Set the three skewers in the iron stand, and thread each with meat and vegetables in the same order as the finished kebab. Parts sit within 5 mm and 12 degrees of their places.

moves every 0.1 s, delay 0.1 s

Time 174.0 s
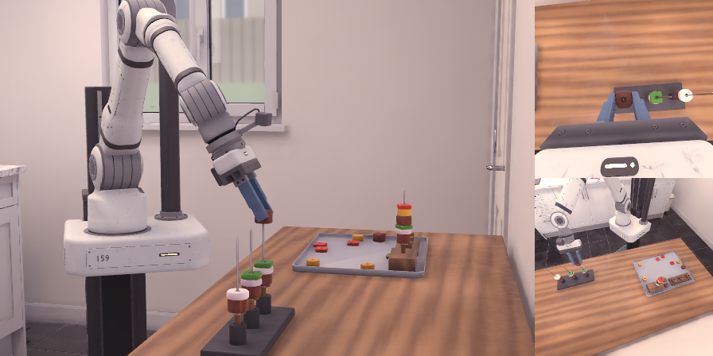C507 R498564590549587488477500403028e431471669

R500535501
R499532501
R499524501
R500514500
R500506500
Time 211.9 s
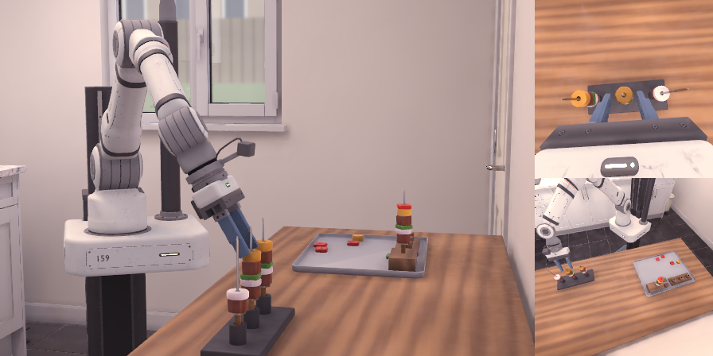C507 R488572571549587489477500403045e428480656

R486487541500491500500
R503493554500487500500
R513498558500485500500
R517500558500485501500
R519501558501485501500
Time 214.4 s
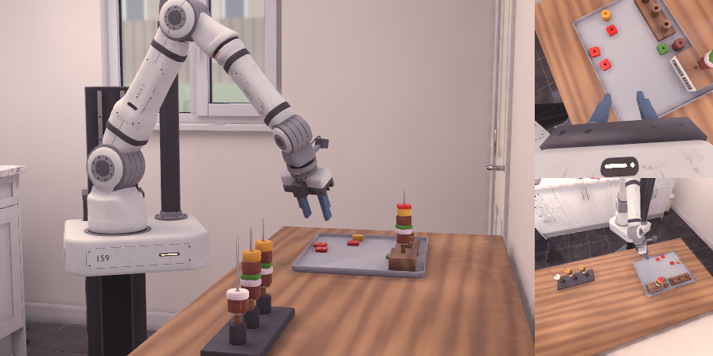C507 R531583706526587542585500447045e455468704

R526514550501486500500
R527514549500486500500
R527514549500486499500
R527514549501486499500
R525514546501487500500
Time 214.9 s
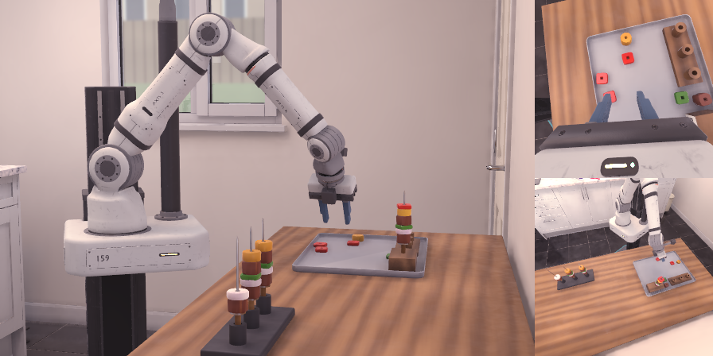C507 R545590732515587547596500471045e471478713

R523513541500488500500
R518510533500490500500
R513507523501493499500
R507504513501496499500
hold
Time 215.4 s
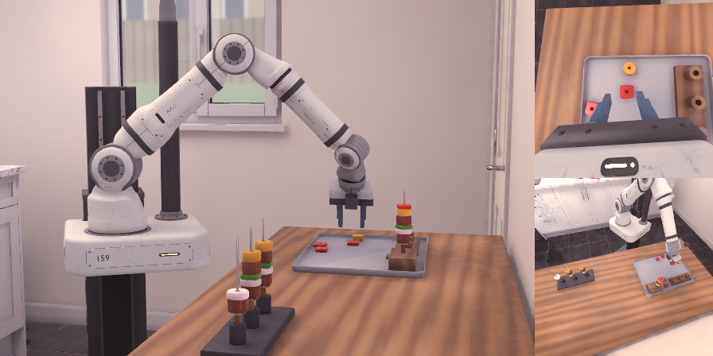C507 R554595749506587550599500488045e480487720

R501500501500500500500
hold
hold
hold
R501506502500503500497
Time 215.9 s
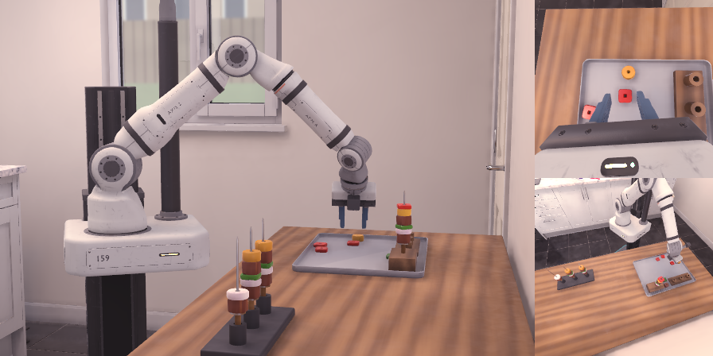C507 R555596750506587550599500489045e480487720

R502512505500506500500
R502520506500506500500
R502523505500504500497
R501521502500502500500
R500514501500501500497
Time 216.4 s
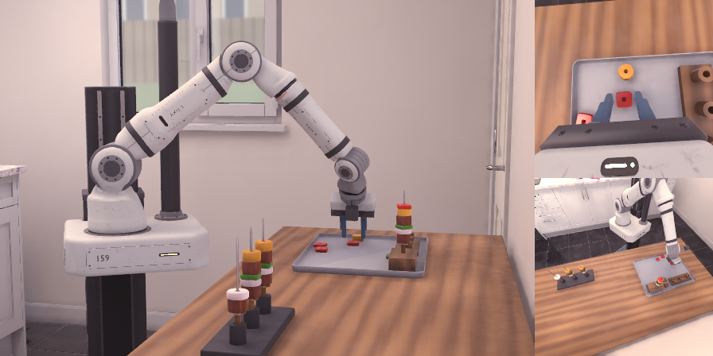C507 R556605752509587549598500481039e483491721

R499507500
R500502500500500500497
R500500500
R500499500500500500497
hold
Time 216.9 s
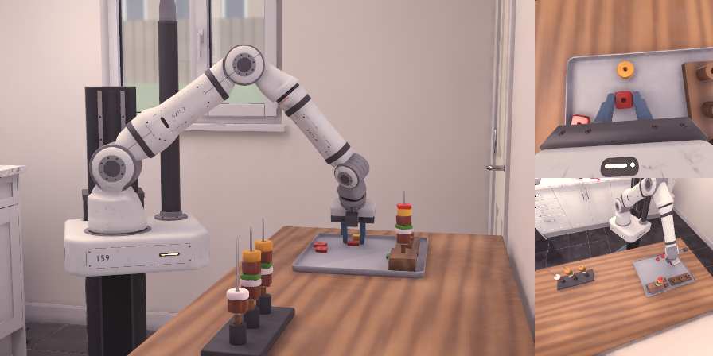C507 R556607752509587549598500481031e484492721

hold
R500500500500500500497
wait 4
R500492500
R500483499
R498471496500501499500
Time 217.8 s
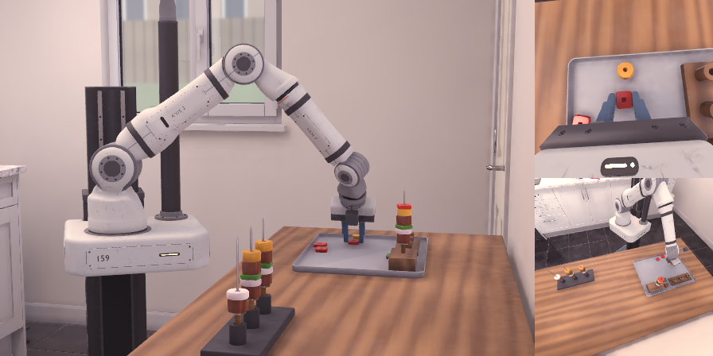C507 R556604752509587549598500481030e483490721

R496464490500503500500
R491462478500507500500
R486466465500510500500
R481472456500513500500
R480477452500514500500
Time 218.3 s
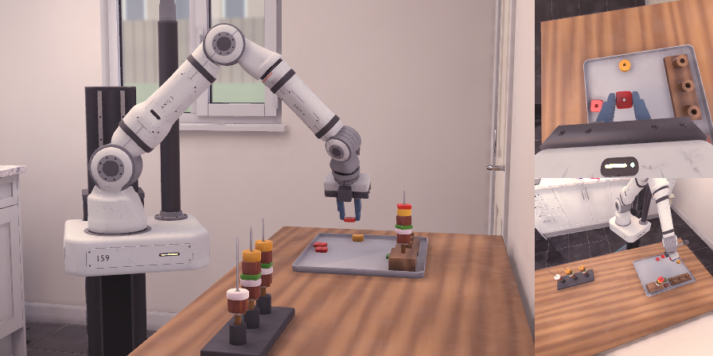C507 R550587739516586548595500468030e470477715

R479481451500515500500
R479482451499515501500
R479481451499514501500
R480481451500514500500
R480482450500515500500
